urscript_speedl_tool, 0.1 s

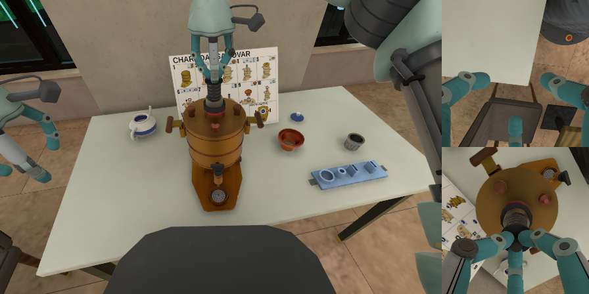R -15 225 433, 2 100 0, -83 2 -56, 8, tips 0 -11 146, 11 6 146, -11 6 146. L -314 261 204, 0 100 0, 76 0 -64, 66, tips 0 41 147, 36 -21 147, -35 -21 147. Base. Camera 571, 0 74 67, 100 0 0

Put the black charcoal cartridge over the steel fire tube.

speedl(in_tool([-0.004, 0.002, 0.095, 0.00, 0.00, 0.00]), a=5) # right
rq_move(255) # right
set_thumb([0.000, 0.000, 0.000]) # right
set_index([0.000, 0.000, 0.000]) # right
set_middle([0.000, 0.000, 0.000]) # right
speedl(in_tool([0.000, 0.000, 0.000, 0.00, 0.00, 0.00]), a=5) # left
rq_move(137) # left
set_thumb([0.000, 0.000, 0.000]) # left
set_index([0.000, 0.000, 0.000]) # left
set_middle([0.000, 0.000, 0.000]) # left
set_base([0.000, 0.000, 0.00])
